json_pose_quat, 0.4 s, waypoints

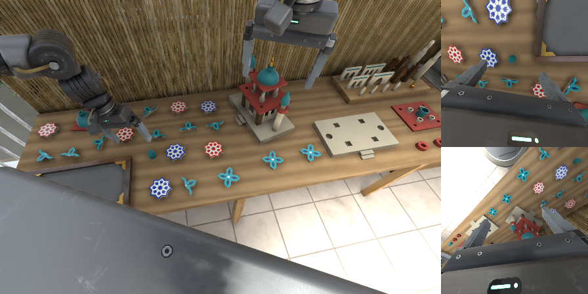R 457 12 399, 0 0 -100, 0 100 0, 110. L 384 403 121, -2 -25 -97, -19 95 -24, 110. Base. Head 17 57. Camera 117 21 645, 51 16 -84, 30 -96 0
{"right": {"position": [0.457, 0.012, 0.399], "rotation": [0.000, 0.000, -1.000, 0.001], "gripper": 0.110}, "left": {"position": [0.384, 0.403, 0.121], "rotation": [0.023, 0.093, -0.988, 0.122], "gripper": 0.110}, "base": [0.000, 0.000, 0.000], "head": [0.300, 1.002]}

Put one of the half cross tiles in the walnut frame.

{"right": {"rotation": [0.000, 0.000, -1.000, 0.000]}, "left": {"position": [0.402, 0.409, 0.135], "rotation": [0.012, 0.055, -0.997, 0.058]}, "head": [0.300, 1.000]}
